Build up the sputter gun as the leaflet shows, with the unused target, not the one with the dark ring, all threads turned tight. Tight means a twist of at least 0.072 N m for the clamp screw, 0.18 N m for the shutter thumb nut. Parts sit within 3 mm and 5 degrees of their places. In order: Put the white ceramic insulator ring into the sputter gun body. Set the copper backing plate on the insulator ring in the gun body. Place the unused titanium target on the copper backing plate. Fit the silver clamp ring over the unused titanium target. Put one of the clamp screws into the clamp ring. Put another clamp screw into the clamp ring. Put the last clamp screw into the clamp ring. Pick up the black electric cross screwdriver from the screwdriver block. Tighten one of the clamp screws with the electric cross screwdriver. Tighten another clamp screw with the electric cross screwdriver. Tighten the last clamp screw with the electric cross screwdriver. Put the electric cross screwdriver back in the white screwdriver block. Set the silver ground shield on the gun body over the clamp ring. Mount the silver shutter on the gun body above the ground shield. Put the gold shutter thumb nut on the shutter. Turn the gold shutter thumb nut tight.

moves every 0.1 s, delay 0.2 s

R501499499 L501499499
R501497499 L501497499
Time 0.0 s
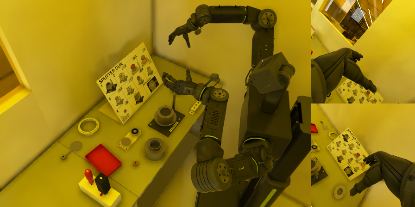C548 R529709539500600500404500526081t513490603i518589604m503590605r489590602l476588586e627674538 L519680452469506595595505530080t513510603i518411604m503411605r489410602l476412586e541687346

R501492499e499492500 L501492499e500493500
R501484499e499484500 L502484499e499485500
R501475499e499476500 L502475499e500477500
R502467499e498473499 L502468499e500473500
R502468499e498472499 L501469499e501472500
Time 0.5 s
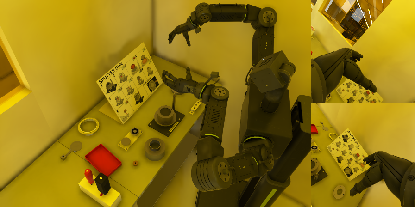C548 R529706539500600500403500526081t513490603i518589604m503590605r489590602l476588586e627672538 L519677452470506595595505530080t513510603i518411604m503411605r489410602l476412586e541685346

R501469499e498472499 L501469499e500473500
R501472499e499473500 L501472499e500474500
R501473499e499473500 L501473499e499474500
R501473499e499473500 L501473499e500474500
R501474499e499473500 L501474499e499474500
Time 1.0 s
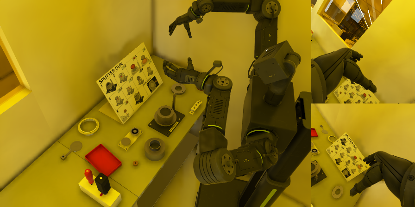C548 R529693539500600500403500526081t513490603i518589604m503590605r489590602l476588586e626661538 L519664452470506595595505530080t513510603i518411604m503411605r489410602l476412586e541674346

R501473499e499473500 L501474498e499474500
R501473499e499473501 L501474498e499474500
R501476499e499473501 L501476499e499474500
R501482499e500478501 L501482499e498478500
hold
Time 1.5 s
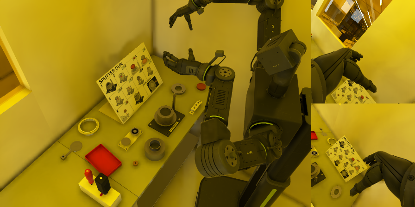C548 R529682539500600500404500526081t513490603i518589604m503590605r489590602l476588586e626650538 L519653452469506595595505530080t513510603i518411604m503411605r489410602l476412586e541663346

hold
hold
hold
hold
B501501498
B503507491
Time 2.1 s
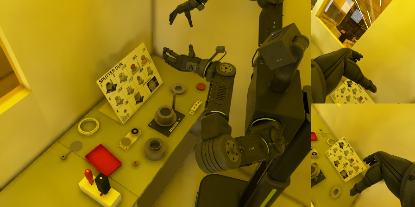C548 R529679539500600500404500526081t513490603i518589604m503590605r489590602l476588586e627644538 L519650452469506595595505530080t513510603i518411604m503411605r489410602l476412586e541657346

B508516478
B514526463
B520536450
B525544439
R498499496 B528549430
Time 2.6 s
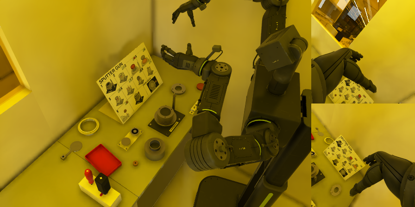C548 R533679540500600499406500533081t513490603i518589604m503590605r489590602l476588586e628644533 L517650455477506597597506523080t513510603i518411604m503411605r489410602l476412586e532657346

B531553424
B532555421
B533555421
B531552424
B528549430
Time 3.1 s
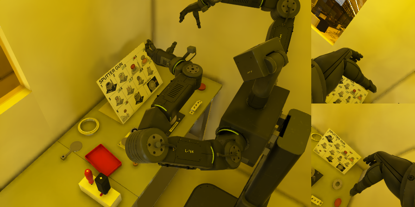C548 R541679540500600500417500556081t513490603i518589604m503590605r489590602l476588586e632644510 L503650461502506600600505497080t513510603i518411604m503411605r489410602l476412586e493657353

B524543439
B520536450
B515526463
B509516477
hold
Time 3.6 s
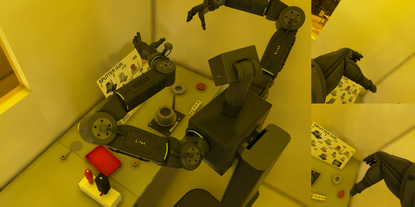C548 R548678538500600500432500573081t513490603i518589604m503590605r489590602l476588586e631644488 L493650470524506597597505476080t513510603i518411604m503411605r489410602l476412586e459657367

hold
L505498499
hold
hold
hold
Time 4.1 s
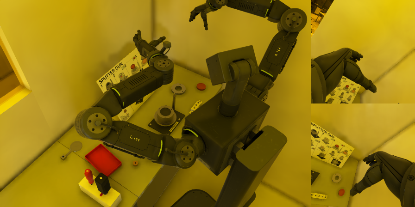C548 R550679539500600500434500575081t513490603i518589604m503590605r489590602l476588586e631644485 L495650472527506596596506473080t513510603i518411604m503411605r489410602l476412586e453657371

hold
hold
hold
hold
hold
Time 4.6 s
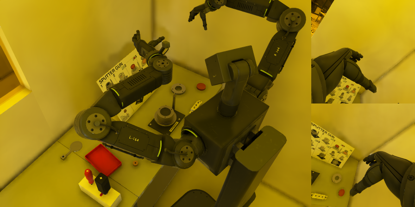C548 R549679539500600500434500575081t513490603i518589604m503590605r489590602l476588586e630644485 L493650472527506596596505473080t513510603i518411604m503411605r489410602l476412586e453657371

hold
hold
R500499499501500500500
R500499501503499500500
R500498506508497501500e503504503
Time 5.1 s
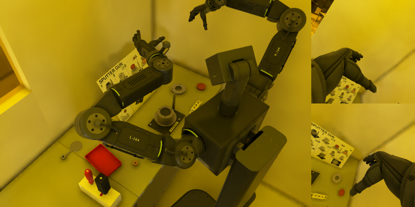C548 R549679539500600500434500575081t513490603i518589604m503590605r489590602l476588586e630644485 L494650472527506596596505473080t513510603i518411604m503411605r489410602l476412586e453657371

R498497511514495501500e505508506
R496494516520492502500e508513508
R494490519526490502500e510516510
R491484520532487503500e512519511
R487478517538484504500e514522512
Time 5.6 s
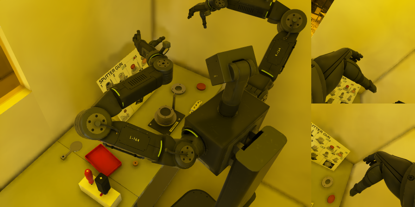C548 R548678544498599516429487569081t513490603i518589604m503590605r489590602l476588586e632646486 L494650472527506596596505473080t513510603i518411604m503411605r489410602l476412586e453657371

R484471512542481505500e515526512
R482466506545479506500e516531514
R482469500544478509500
R483481495540479511500
R486510495527480515500e517552519
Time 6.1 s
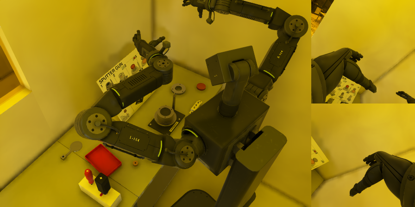C548 R542666552482575564418453533081t513490603i518589604m503590605r489590602l476588586e638655491 L494650472527506596596505473080t513510603i518411604m503411605r489410602l476412586e454657371

R491558499503483520500e516565520
R496606501477485522500e518574516
R502636493458487522500e517579509
R506642478450488519500
R509634461449490516500
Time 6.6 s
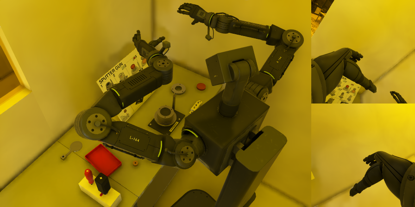C548 R536677552453554570427431504081t513490603i518589604m503590605r489590602l476588586e645678498 L494650472527506596596505473080t513510603i518411604m503411605r489410602l476412586e453657371

R511620447451490513500e517561483
R512604440454492511500e516550479
R513587438457492508500e514541477
R512570442462494505500
R511553450468495503500
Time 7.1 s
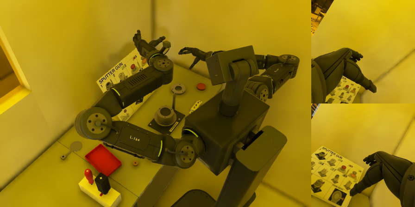C548 R539736533429570511442434547081t513490603i518589604m503590605r489590602l476588586e653708494 L494650472527506596596505473080t513510603i518411604m503411605r489410602l476412586e453657371

R509538461476497502500
R506524474484498501500
R503512486
hold
hold
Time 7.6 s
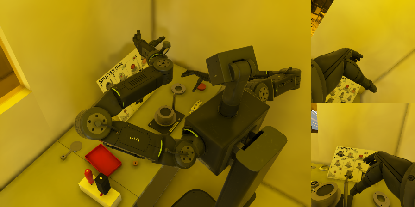C548 R543755515426565480441454566081t513490603i518589604m503590605r489590602l476588586e657719485 L494650472527506596596505473080t513510603i518411604m503411605r489410602l476412586e453657371

hold
R501499499500500500500
hold
L502500498500501499500
R500499498 L506504500499503495500
L511508503497506490500
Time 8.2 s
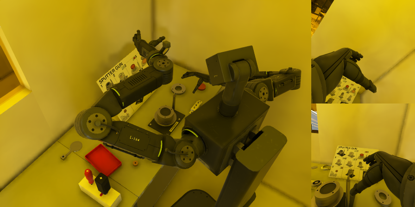C548 R543756514427565479441455567081t513490603i518589604m503590605r489590602l476588586e657719485 L494650472527506596596505473080t513510603i518411604m503411605r489410602l476412586e453657371

L516512506496509485500
L520514508495511482500
L522516508494512480500
L523517508494513480500
L522517508494513480500
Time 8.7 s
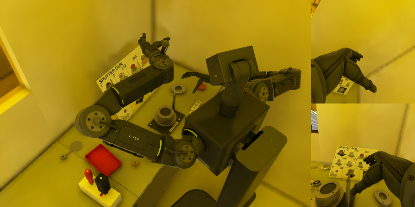C548 R543756514427565479441455567081t513490603i518589604m503590605r489590602l476588586e657719485 L500654474537505593592487463080t513510603i518411604m503410605r489410602l476412586e453658374

L522517508494513480500e496510513
L522516508494513479500e496510513
L522515507494513479500
L521512506494512479500
L520509503494511479500
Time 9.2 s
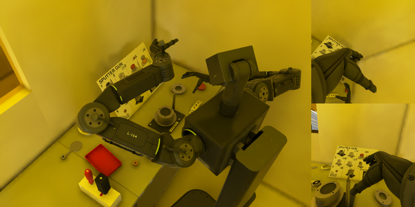C548 R543756514427565479441455567081t513490603i518589604m503590605r489590602l476588586e657719485 L509661478553500585578461451080t513510603i518411604m503410605r489410602l476412586e451662380

L519506501494511479500
L518504499494510478500
L518503499494510478500
L517502499494510478500
L517502499494510478500e497513509
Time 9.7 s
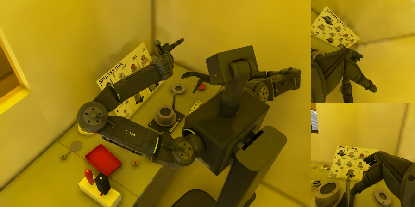C548 R543756514427565479441455567081t513490603i518589604m503590605r489590602l476588586e657719485 L518664480565487575551434445080t513510603i518411604m503410605r489410602l476412586e449667385

L517502499494510478500e497513509
L518503499494510478500e498514511
L518502498495510478500e497516511
L515500498494510478500
L512497498494509478500
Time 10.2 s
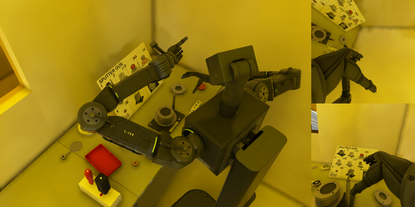C548 R543756514427565479441455567081t513490603i518589604m503590605r489590602l476588586e657719485 L526665480568472568519417447080t513510603i518411604m503410605r489410602l476412586e448673389

L508495497494508478500
L506493497494508477500
L505492497494508477500
L505492497494508477500
L505492496494508478500
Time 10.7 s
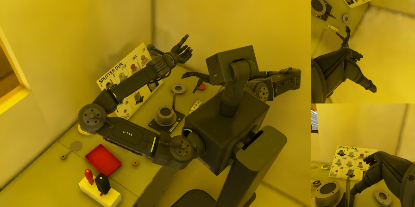C548 R543756514427565479441455567081t513490603i518589604m503590605r489590602l476588586e657719485 L530663480564456563484412454080t513510603i518411604m503410605r489410602l476412586e447679392

L504492496494508478500
L504491496494508477500e499515505
L504491497494508477500
L503491497494508477500
L501491497494508477500
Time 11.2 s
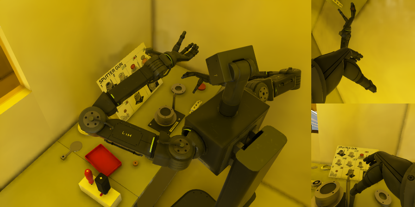C548 R543756514427565479441455567081t513490603i518589604m503590605r489590602l476588586e657719485 L532659479554442561452419466080t513510603i518411604m503410605r489410602l476412586e446686395

L497491498494507477500
L493491498495507477500
L489491499495506477500
L488491499495507477500
L487491499494507477500
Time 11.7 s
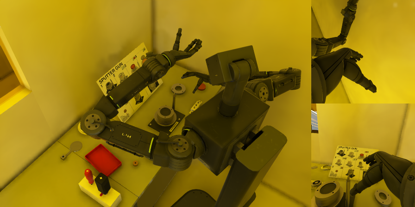C548 R543756514427565479441455567081t513490603i518589604m503590605r489590602l476588586e657719485 L531655479540432561425437479080t513510603i518411604m503410605r489410602l476412586e446694398

L487491499494507477500
L487491500494506477500
L487490499495506477500
L487490499495506477500
L486491499495506476500
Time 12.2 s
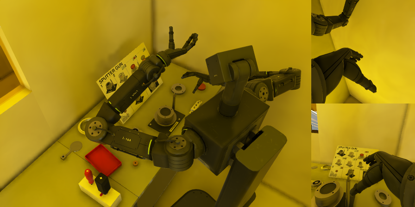C548 R543756514427565479441455567081t513490603i518589604m503590605r489590602l476588586e657719485 L524651480522427565407465492080t513510603i518411604m503410605r489410602l476412586e448707401

L484493500495506476500
L481495501495506476500
L477498502495506476500
L475500502496506476500
L473502503496505476500
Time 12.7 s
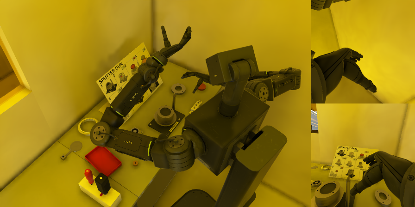C548 R543756514427565479441455567081t513490603i518589604m503590605r489590602l476588586e657719485 L517648481503428570400497502080t513510603i518411604m503410605r489410602l476412586e451717403

L472503503496505476500
L472503503496505476500
L472503502496505476500
L472502502496505476500
L471503503496505476500
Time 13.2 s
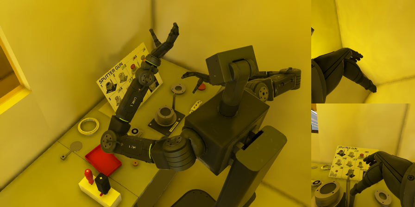C548 R543756514427565479441455567081t513490603i518589604m503590605r489590602l476588586e657719485 L505650483485435575406532509080t513510603i518411604m503410605r489410602l476412586e458732405

L471503503496505476500
L471505503496504476500
L470509502497504476500
L469514502497503476500
L468519502498503475500
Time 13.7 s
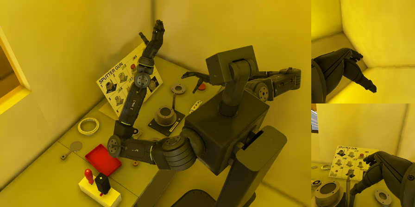C548 R543756514427565479441455567081t513490603i518589604m503590605r489590602l476588586e657719485 L493652485471448580423563513080t513510603i518411604m503410605r489410602l476412586e464740405

L468522502498502475500
L468524501498502475500e525525497
L467525501498502475500
L466525501498502475500
L466525501498502475500
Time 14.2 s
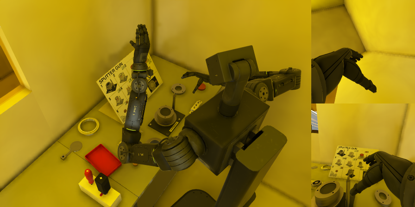C548 R543756514427565479441455567081t513490603i518589604m503590605r489590602l476588586e657719485 L479661487459464583450586513080t513510603i518411604m503410605r489410602l476412586e473751404

L467524502498502475500
L467524501498502476500
L468526501498502476500
L468529499498501475500
L471534498498500475500e511510492
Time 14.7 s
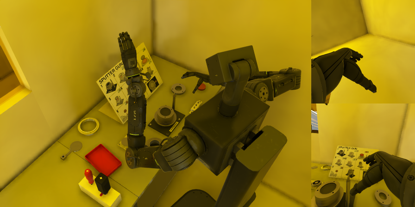C548 R543756514427565479441455567081t513490603i518589604m503590605r489590602l476588586e657719485 L465672488452482586484598511080t513510603i518411604m503410605r489410602l476412586e480757403

L473539495498499475500e507510487
L476542494499499475500e502509482
L477544492499498475500e500508480
L477545492499498475500e496506480
L477546492499497475500e496505481
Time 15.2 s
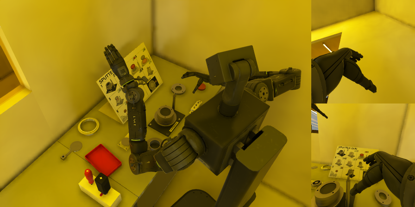C548 R543756514427565479441455567081t513490603i518589604m503590605r489590602l476588586e657719485 L453688488450502586519598509080t513510603i518411604m503410605r489410602l476412586e484762398

L476546493499497475500e500506484
L477546493499498475500e498504485
L477546493499498475500e499503486
L478546491499498476500e502504487
L480548490498497476500e509507490
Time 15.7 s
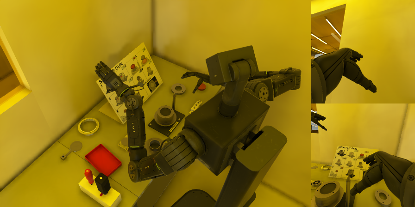C548 R543756514427565479441455567081t513490603i518589604m503590605r489590602l476588586e657719485 L443708485452521585552585509080t513510603i518411604m503410605r489410602l476412586e484764391

L484550487498496476500e514509491
L490552484498495475500e515510489
L494546483499494478500e513508488
L498531488
L499514493
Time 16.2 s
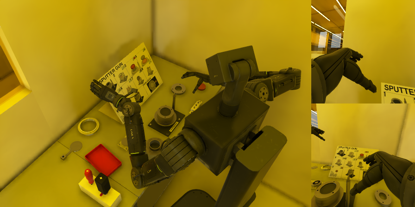C548 R543756514427565479441455567081t513490603i518589604m503590605r489590602l476588586e657719485 L436729481458539582578561511080t513510603i518411604m503410605r489410602l476412586e487767385

hold
hold
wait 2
L500499498500500499500
L500506496500499497500
L500523490500497490500
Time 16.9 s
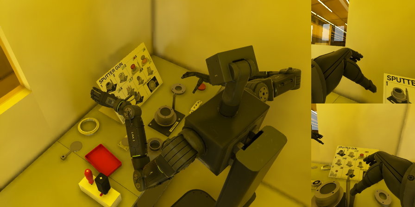C548 R543756514427565479441455567081t513490603i518589604m503590605r489590602l476588586e657719485 L436735479459542581583555513080t513510603i518411604m503410605r489410602l476412586e489768383

L500540484499495483500e506505486
L499551479499493478500e505505482
L498555477498493476500e507504482
L498556478498493476500e514506486
L499555478498493476500e516506489
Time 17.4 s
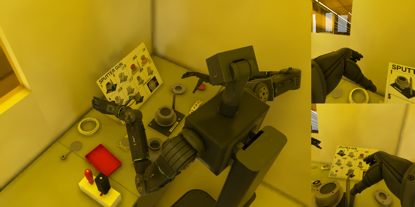C548 R543756514427565479441455567081t513490603i518589604m503590605r489590602l476588586e657719485 L436746475463549579589541517080t513510603i518411604m503410605r489410602l476412586e491770379

L500554479499493477500e515505491
L499549480499493479500
L499539484499495483500
L499527488499496488500
L499515493
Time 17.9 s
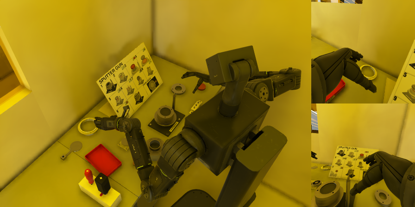C548 R543756514427565479441455567081t513490603i518589604m503590605r489590602l476588586e657719485 L436769466474561575596510525080t513510603i518411604m503410605r489410602l476412586e498772374

hold
hold
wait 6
L500499498
L500499497
hold
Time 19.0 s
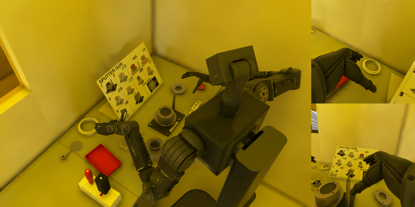C548 R543756514427565479441455567081t513490603i518589604m503590605r489590602l476588586e657719485 L436776464478564573596500529080t513510603i518411604m503410605r489410602l476412586e499773373

L500499498
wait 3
Lr500504501
Li501500500m501500500r500524499l501513505
Li502500500r501551481l504539502
Lm502500500r502550460l506553481
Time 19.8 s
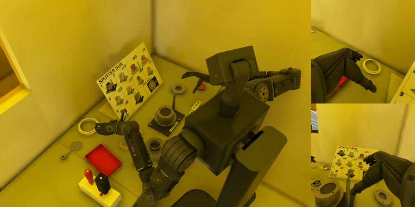C548 R543756514427565479441455567081t513490603i518589604m503590605r489590602l476588586e657719485 L436776463478564573596500529080t513510603i518411604m503410605r489411602l476412586e499773373

Lr503529456l504540462
Ll503517464
Lr500500489l501502482
Lr500500497l500499494
L499501499498501500500t500496501i500507501m500504500l500499497
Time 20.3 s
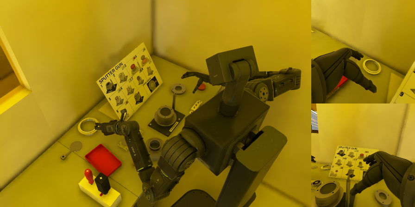C548 R543756514427565479441455567081t513490603i518589604m503590605r489590602l476588586e657719485 L436776463478564573596500529080t513510603i520411604m505410605r492466559l482468557e499773373

L496504501495503501500t500490501i500513501m500510500
L493507504491506503500t500489501i500514501m500512500
L489511507487509504500t500487500i500511500m500512500
L486513509484511505500t500488500i500511500m500512500
L485515510482512505500t500488500i500511500m500512500
